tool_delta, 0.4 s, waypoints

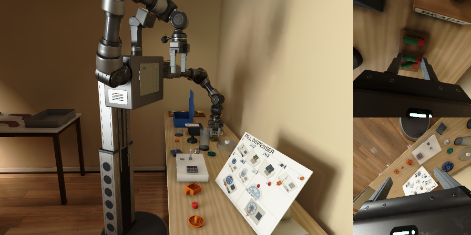R 11 59 1047, 0 100 0, 39 0 92, 110. L 317 593 1669, 0 100 0, 100 0 5, 49. Base. Camera 630, 1 26 96, 100 -2 0

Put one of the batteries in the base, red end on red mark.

R500500500500500500500 L435507440500500523494 B500500500
